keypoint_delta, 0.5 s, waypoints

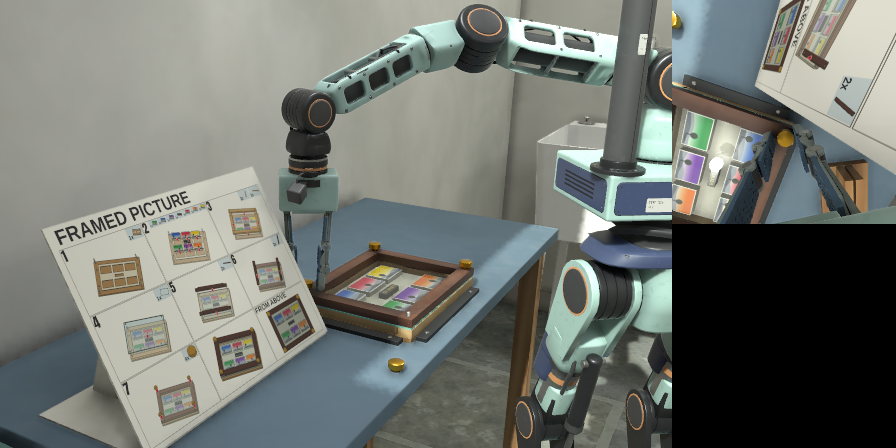R -39 449 1173, 0 100 0, -100 0 -9, 31. Base. Camera 516, 1 29 96, 100 -2 0

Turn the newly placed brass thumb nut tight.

R498500500465499546536500456 B500500500
